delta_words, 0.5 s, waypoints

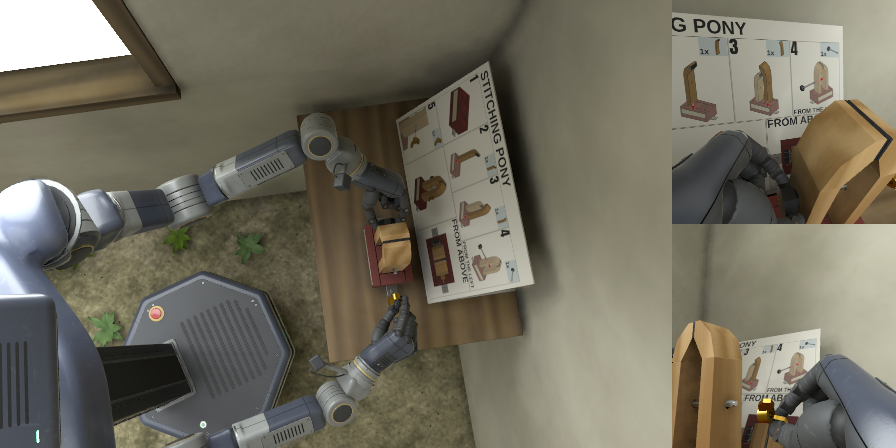R 126 1238 62, 31 34 89, 68 -73 5, 0, tips 15 41 124, 16 55 125, 6 45 62, -10 43 56, -22 42 51. L 100 1217 220, 10 74 -66, -99 0 -15, 16, tips 15 -25 124, 15 -68 125, 6 -45 63, -10 -43 56, -22 -42 51. Base. Camera 2169, 0 98 18, 100 0 0

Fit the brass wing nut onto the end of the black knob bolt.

R right 2 up 5 away 25 tipaway 6 cw 3 tipleft 3t504511496i502487495m500500500r500499500l500500500 L right 0 tipaway 0 close 15t502481494i503519494m500500500r500500500l501501501 B500501500
